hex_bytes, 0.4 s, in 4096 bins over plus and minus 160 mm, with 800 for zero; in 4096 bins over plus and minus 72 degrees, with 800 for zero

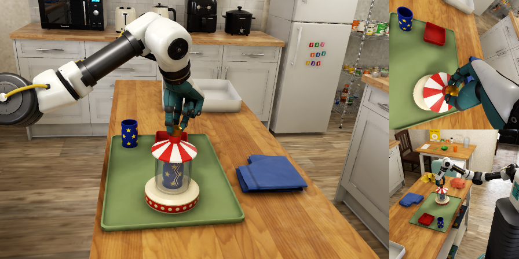R -27 328 734, -7 98 -16, 41 18 89, 19, tips 17 26 125, 24 59 125, 6 62 124, -10 40 61, -21 40 55. Base. Camera 535, 2 41 91, 100 -6 0

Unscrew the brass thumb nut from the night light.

7FE8037FF7FB78552DF2C81375682B81084F8148038368118027FE80D7FC7FE7EF800800800
